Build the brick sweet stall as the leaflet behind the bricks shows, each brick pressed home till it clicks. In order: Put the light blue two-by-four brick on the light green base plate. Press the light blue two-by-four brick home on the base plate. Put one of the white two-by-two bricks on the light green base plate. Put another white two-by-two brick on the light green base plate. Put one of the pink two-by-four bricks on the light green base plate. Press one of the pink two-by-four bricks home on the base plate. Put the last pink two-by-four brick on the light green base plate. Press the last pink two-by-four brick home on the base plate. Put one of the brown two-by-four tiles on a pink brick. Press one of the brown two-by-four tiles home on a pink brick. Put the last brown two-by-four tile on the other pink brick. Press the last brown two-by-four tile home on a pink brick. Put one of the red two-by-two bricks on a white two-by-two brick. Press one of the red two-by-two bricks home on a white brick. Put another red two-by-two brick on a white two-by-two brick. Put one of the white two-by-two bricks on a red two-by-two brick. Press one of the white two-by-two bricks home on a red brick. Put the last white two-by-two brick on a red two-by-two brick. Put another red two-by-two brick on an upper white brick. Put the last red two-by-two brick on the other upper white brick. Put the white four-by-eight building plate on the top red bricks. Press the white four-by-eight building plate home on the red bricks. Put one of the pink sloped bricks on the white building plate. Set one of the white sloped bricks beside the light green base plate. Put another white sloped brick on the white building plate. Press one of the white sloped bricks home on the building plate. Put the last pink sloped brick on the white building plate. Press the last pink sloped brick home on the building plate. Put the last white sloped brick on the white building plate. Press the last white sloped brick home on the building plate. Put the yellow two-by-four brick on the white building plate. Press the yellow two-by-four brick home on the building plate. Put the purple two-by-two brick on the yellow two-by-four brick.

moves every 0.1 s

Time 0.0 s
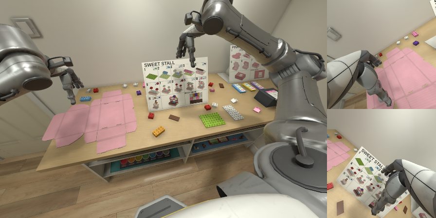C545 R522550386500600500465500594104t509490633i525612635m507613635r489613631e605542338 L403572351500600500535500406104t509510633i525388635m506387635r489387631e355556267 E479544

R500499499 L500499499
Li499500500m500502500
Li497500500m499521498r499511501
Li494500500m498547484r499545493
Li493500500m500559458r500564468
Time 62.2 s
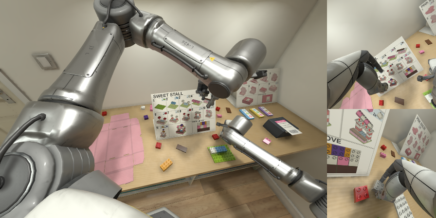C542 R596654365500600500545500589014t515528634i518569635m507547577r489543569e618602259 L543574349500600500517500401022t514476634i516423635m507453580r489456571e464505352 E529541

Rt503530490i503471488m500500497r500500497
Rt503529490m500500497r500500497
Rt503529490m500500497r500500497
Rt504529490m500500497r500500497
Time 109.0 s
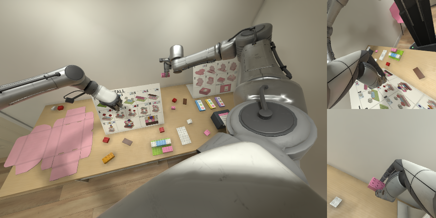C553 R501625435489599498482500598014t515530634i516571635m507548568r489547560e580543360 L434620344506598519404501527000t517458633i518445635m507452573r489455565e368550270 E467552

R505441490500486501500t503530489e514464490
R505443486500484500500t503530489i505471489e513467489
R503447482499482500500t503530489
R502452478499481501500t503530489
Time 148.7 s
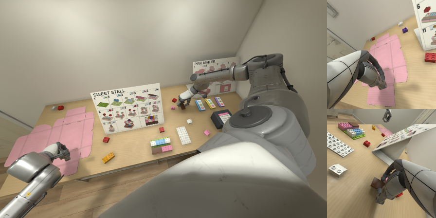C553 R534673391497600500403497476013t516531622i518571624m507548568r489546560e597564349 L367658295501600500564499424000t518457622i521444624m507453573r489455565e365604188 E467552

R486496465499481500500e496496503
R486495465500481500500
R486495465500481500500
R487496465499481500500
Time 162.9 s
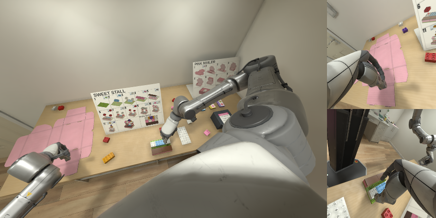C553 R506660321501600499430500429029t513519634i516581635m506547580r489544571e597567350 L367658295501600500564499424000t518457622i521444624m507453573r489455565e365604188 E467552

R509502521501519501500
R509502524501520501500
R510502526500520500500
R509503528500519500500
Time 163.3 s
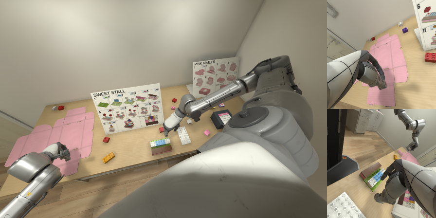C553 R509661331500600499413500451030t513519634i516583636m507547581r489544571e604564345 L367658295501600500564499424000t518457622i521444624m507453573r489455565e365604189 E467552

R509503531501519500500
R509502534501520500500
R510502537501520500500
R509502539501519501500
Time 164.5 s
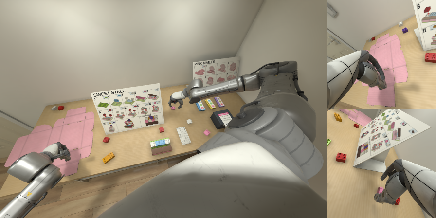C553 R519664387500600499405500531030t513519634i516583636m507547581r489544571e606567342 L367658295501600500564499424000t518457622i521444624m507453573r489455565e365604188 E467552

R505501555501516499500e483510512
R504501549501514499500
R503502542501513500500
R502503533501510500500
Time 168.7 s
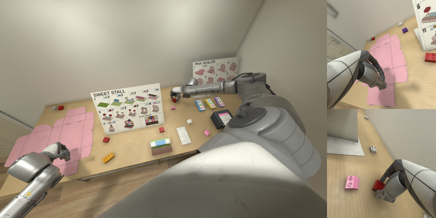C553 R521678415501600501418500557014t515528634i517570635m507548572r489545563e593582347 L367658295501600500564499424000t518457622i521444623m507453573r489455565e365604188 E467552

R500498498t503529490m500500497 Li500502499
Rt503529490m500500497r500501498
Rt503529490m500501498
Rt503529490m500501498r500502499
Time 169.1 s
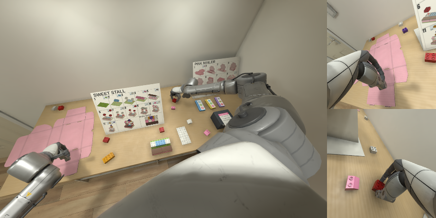C553 R521678415501600501418500557014t515528634i517570635m507548568r489546560e594582346 L367658295501600500564499424000t518457621i520444623m507453573r489455565e365604188 E467552

Rt502529490
Rt502529490
R500493499t502529490
R500485498t502529490
R501476492500501500500t502529490
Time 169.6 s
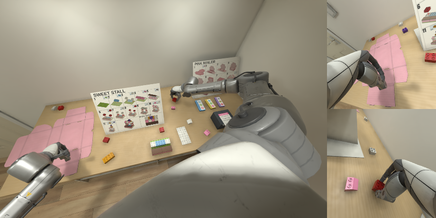C553 R521675414501600501418500557015t515528634i517570635m507549567r489547560e595580346 L367658295501600500564499424000t518457621i520444623m507453573r489455565e365604188 E467552

R502472481500502500500t502529490
R504477466500504501500t502529490
R507487453500506501500t502529490
R506497444499508500500t502529490
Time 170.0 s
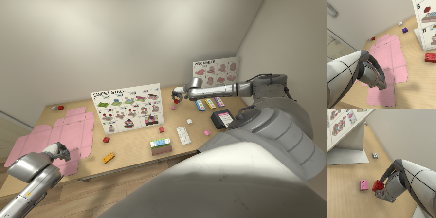C553 R523667400501600501422500562014t515528634i517570635m507549567r489547560e605578339 L367658295501600500564499424000t518457621i520444623m507453573r489455565e365604188 E467552

R503502442499510500500t502529490
R497504441499511500500t502529490
R492504442500512500500t502529490 Lt500497500
R487503443500514500500t502529490
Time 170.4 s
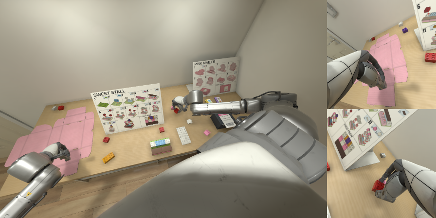C553 R521668377501600500433500574014t515528634i517570635m507549567r489547560e614589324 L367658295501600500564499424000t518457622i520444623m507453573r489455565e365604189 E467552

R483502444500515500500t502529490
R481500444500516500500t502529490e492542469
R480499444500516500500t502529490
R481497445500515500500t502529490
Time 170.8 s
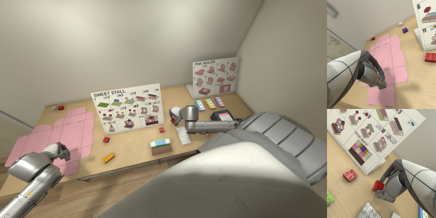C553 R514668355500600501451500587015t515528634i517570635m507549567r489547560e612606310 L367659296501600500564499424000t518456622i520444623m507453573r489455565e365604189 E467552

R481495445499515500500t502529490
R482494445499514500500t502529490 Lt500498499
R483493447499513500500t502529490e472539468
R486494453500512499500t502529490e472533470
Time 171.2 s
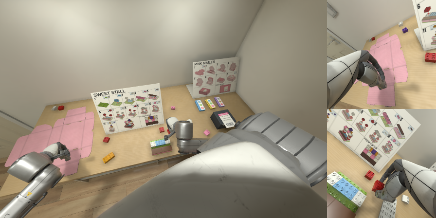C553 R507665334499600500470499595015t515528634i517570635m507549567r489547560e603623296 L367658296501600500564499424000t518457622i520444623m507453573r489455565e365604189 E467552

R488496459500510499500t502530490e473528472
R491502469499507499500t502529490e480520478 Li500502499
R494509481499504500500t502529490e489511486
R498510492t502530490
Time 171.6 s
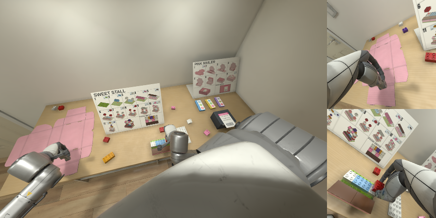C553 R503667323500600500479500598015t515528634i517570635m507549567r489547560e595631286 L367658296501600500564499424000t518457622i520444623m507453573r489455565e365604189 E467552

R500506498t502530490
R501502499t502530490
Rt502530490
Rt502530490
Rt502529490
Rt502529490
R501500500t502530490
Rt502530490
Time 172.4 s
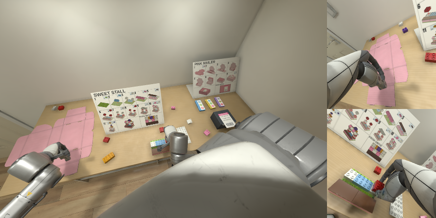C553 R503668323500600500479500598015t515528634i517570635m507549567r489547560e595631285 L367658296501600500564499424000t518457622i520444623m507453573r489455565e365604189 E467552

Rt502530490 Lt500499499
Rt502530490
Rt502530490
R502500500500501501500t502530490
R502501500501502503500t502530490
R502502499502503505500t502530490
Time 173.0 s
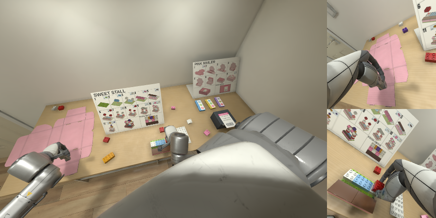C553 R504668323498600501481499598014t515528634i517570635m507549567r489547560e596631285 L367659296501600500564499424000t518457622i520444623m507453573r489455565e365604189 E467552

R501505499t502530490 Lt500498499
R501506500501501502500t501530490
R501505500t501530490
R501503500t501530490
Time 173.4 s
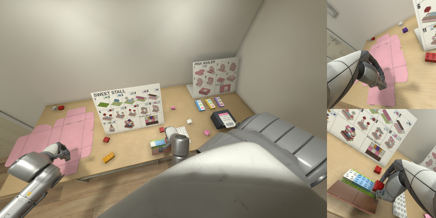C553 R504670323495600502482497598014t515528634i517570635m507549567r489547560e597630282 L367659296501600500564499424000t518457621i520444623m507453573r489455565e365604189 E467552

R501501500t501530489
R501500501t501530489
Rt501530489
R499499500t501529490
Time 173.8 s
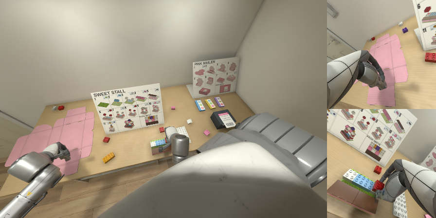C553 R504671323495600502482497598014t515529634i517570635m507549567r489547560e597630282 L367658296501600500564499424000t518457621i520444623m507453573r489455565e365604189 E467552

R499500498t501529490
R500500497t501529490 Lt500498500
R502500497t501529490
R504499498t501529490
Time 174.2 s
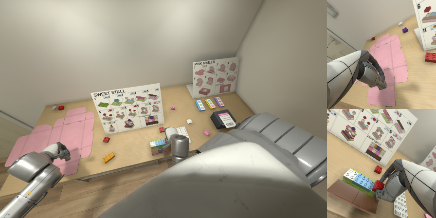C553 R504671323495600502482497598014t515529634i517570635m507549567r489547560e597631282 L367658296501600500564499424000t518457622i520444623m507453573r489455565e365604189 E467552

R504499500t501529490
R503500502t501529490
R500500503t501529490
R499500502t501529490
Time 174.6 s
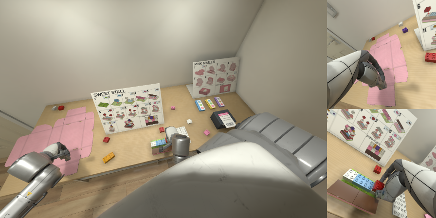C553 R504671324495600502482497598014t515528634i517570635m507549567r489547560e598630282 L367658296501600500564499424000t518457622i520444623m507453573r489455565e365604189 E467552

R499500500t501529490
R500500497t501529490 Lt500497499
R500502497t501529490
R501503498t501529490
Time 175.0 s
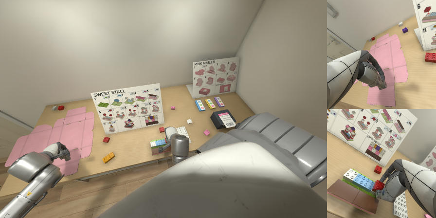C553 R504671323495600502482497598014t515529634i517570635m507549567r489547560e597630282 L367658296501600500564499424000t518457622i520444623m507453573r489455565e365604189 E467552

R501504499t501529490
R501505499t501529490
R501505499t501529490
Rt501529490
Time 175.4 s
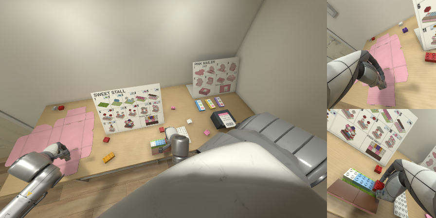C553 R504672323495600502482497598014t515529634i517570635m507549567r489547560e597630282 L367659296501600500564499424000t518457622i520444623m507453573r489455565e365604189 E467552

R501501499t501529490
R501500499t501529490
R501500499t501529490 Lt500498499
Rt501529490
Rt501529490
Rt501529490
Rt501529490
R501500500500501500500t501529490
R501501499t501529490e499500503
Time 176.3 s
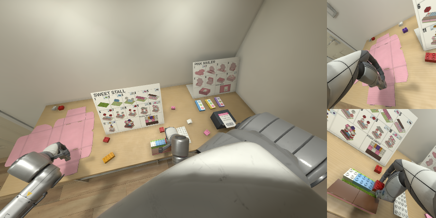C553 R504672323495600502483497599014t515529634i517570635m507549567r489547560e597631281 L367658296501600500564499424000t518457622i520444623m507453573r489455565e365604189 E467552

R501503499t501529489
R502504499t501529490
R502504499t500529490
Rt500529490
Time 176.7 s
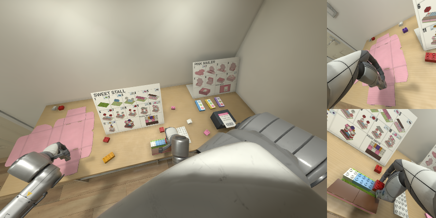C553 R504672323495600502483497599014t515529634i517570635m507549567r489547560e598630282 L367659296501600500564499424000t518457622i520444623m507453573r489455565e365604189 E467552

R503504500t500529490
Rt500529490
R501504499t500529490
R499503499t500529490
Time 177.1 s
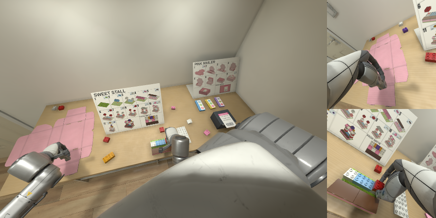C553 R504672323495600502483497599014t515529634i517570635m507549567r489547560e598630282 L367659296501600500564499424000t518457622i520444623m507453573r489455565e365604189 E467552

R499501499t500529490
R501499500t500529490
R501499500t500529490
R501499500t500529490
Rt500529490
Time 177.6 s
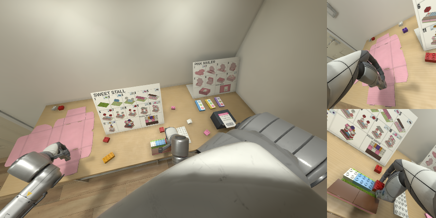C553 R504672323495600502483497599014t515529634i517570635m507549567r489547560e597630282 L367658296501600500564499424000t518457622i520444623m507453573r489455565e365604189 E467552

Rt500529490
Rt500529490 Li500501500
Rt500529490 Lt499503503i499494505
Rt500529490 Lt496520512i497473513m499500502r500501501
Rt500529490 Lt492540513i496455512m499500505r500501503
Rt500529490 Lt492547507i498455505m499500506r500501505
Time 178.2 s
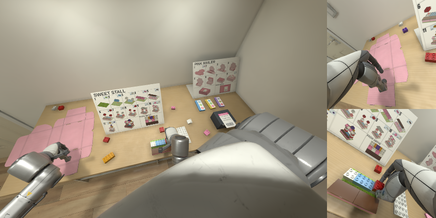C553 R504672323495600502483497599014t515529634i517570635m507549567r489547560e597630282 L367658296501600500564499424022t515474633i517418636m507453575r489456566e365604189 E467552

Rt500529490 Li499468497m500500505r500501505
Rt500529490 Lt497518498
Rt500529490 Li500494499
Rt500529490
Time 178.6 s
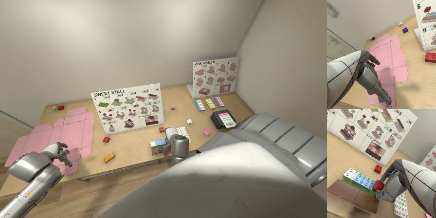C553 R504672323495600502483497599014t515529634i517570635m507549567r489547560e597630282 L367658296501600500564499424073t509509633i516386634m507453580r489457571e365604189 E467552

Rt500529490 Lt500502499
Rt499520494i503481494 Lt500501500i500501501
Rt500505499i501495499
Rt500499500i500501500
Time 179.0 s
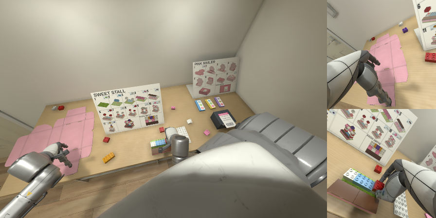C553 R504672323495600502483497599015t515528634i517570635m507549567r489547560e597630282 L367658296501600500564499424073t509510633i516388634m507453580r489457571e365604189 E467552

hold
Rt500499500i500501500
hold
Rt500497500i500503500
Rt500496500i500505500m500499505r500498504
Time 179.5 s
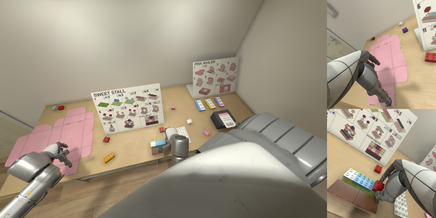C553 R504672323495600502483497599020t514525634i517574636m507549567r489547560e597630282 L367658296501600500564499424073t509510633i516388634m507453580r489457571e365604189 E467552

Rt500497500m500498508r500497507
Rt500499500m500499509r500497507
R501497500t500501500m500500507r500499506 L502499501500499500500t501496501i500507502
R501489499m499500505r500500504 L507501505500497500500t501492501i500511502
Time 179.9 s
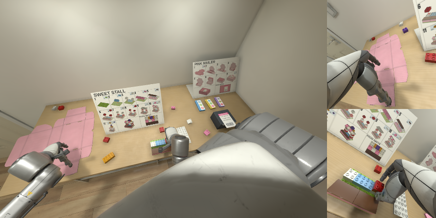C553 R504671323495600502483497599023t514523634i517577636m507547578r489544569e597631282 L368658296501600500565499424069t509508634i516391635m507453580r489457571e365604189 E467552

R502482502r500500503 L512502510500493500500t502490501i500513501
R506480510 L519504516500490500500t502489500i500511500
R511483521500500499500m500500501e506492519 L524505521500487500500t502491500i500509500
R518488534500501499500r500500501e512486526 L528507526500484501500t502491500i500509500
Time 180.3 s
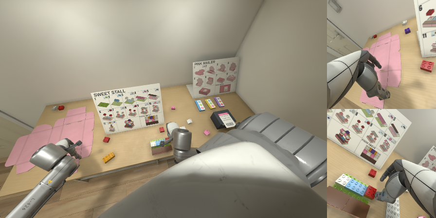C553 R507664329496600502483497599022t514524634i517578636m506547580r489544571e598629286 L375661303501600500576499435049t511495634i516406636m507453580r489457571e370613199 E467552

R523493543499501499500e517480527 L530507529500481501500t502491500i500510500
R525494548499501499500e518477527 L532507530500481500500t502490500i500510500
R525494548500502498500e517476526 L533507529500481500500t502491500i500504500
R524493547e515476525 L531507527500482501500t501497500i500504500
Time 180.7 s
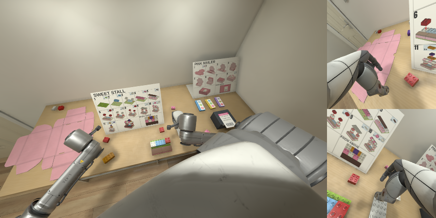C553 R516662348498600501485499599022t514524634i517578636m507547580r489544571e605620296 L388664315501600500591499458033t513484634i516416636m507453580r489457571e383625218 E467552

R524493547500501499500 L529506526500483501500t500499500
R523493545500501499500 L525506522500485500500t500499500
R522494542500502499500 L521505519500488500500
R518495535 L515504513500491500500t500500499i500502500e517502524
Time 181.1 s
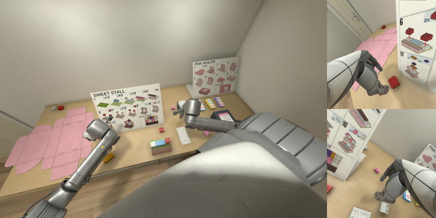C553 R526660367499600499487500599022t514524634i517578636m507547580r489544571e610611304 L398667324501600500597499477031t513483634i517417636m507453580r489457571e396630233 E467552

R515495529501501499500 L510502509500494500500t500499500i499499500
R511496522 L505501504500497500500t500498500i499500500
R508496515
R504497507500500499500
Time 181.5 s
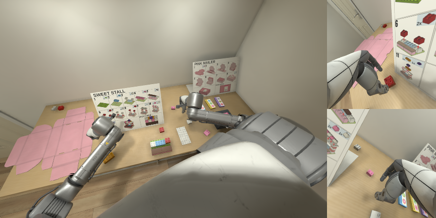C553 R530658375500600500488500599022t514524634i517578636m507547580r489544571e612606308 L400667326501600500598499482030t513481634i516417636m507453580r489457571e399630238 E467552

hold
hold
hold
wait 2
R499499498
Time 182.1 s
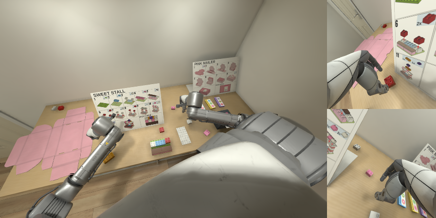C553 R530658376500600500488500599022t514524634i517578636m507547580r489544571e612606309 L400667326501600500598499481029t513481634i516417636m507453580r489457571e399630238 E467552

hold
R499499498
hold
hold
L500505498
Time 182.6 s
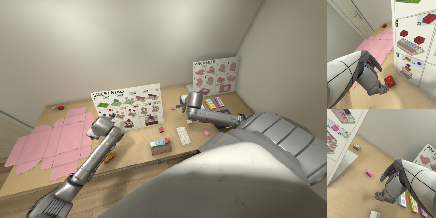C553 R530658375500600500488500599022t514524634i517578636m507547580r489544571e612606309 L400667326501600500598499481029t513481634i516417636m507453580r489457571e399630238 E467552

L500511498500499501500
L501517498
L501519499
L500518499
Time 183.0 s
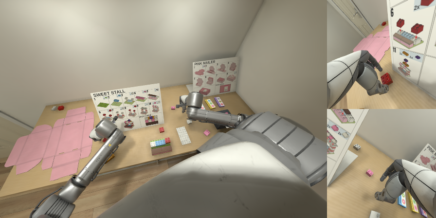C553 R530658375500600500488500599022t514524634i517578636m507547580r489544571e612606309 L400675326500600500598500482029t513481634i516417636m507453580r489457571e400632237 E467552

L500513498
L500508498
L499504499
hold
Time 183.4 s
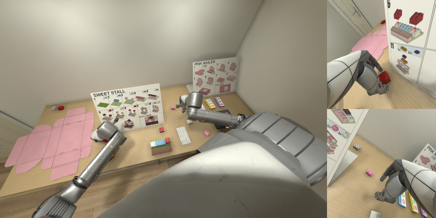C553 R530658375500600500488500599022t514524634i517578636m507547580r489544571e612606309 L400678326500600500598500482029t513481634i516417636m507453580r489457571e402632236 E467552

L500500499
Lt500499500i500503500
Lt501496500i501507500
hold
Lt501496500i500507500
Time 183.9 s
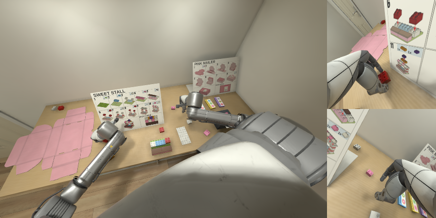C553 R530658375500600500488500599022t514524634i517578636m507547580r489544571e612606309 L400678326500600500598500482024t514478634i517423636m507453580r489457571e402632236 E467552

Lt501496500i500507499
Li500507499
Lt501496500i500506500
Lt501496500
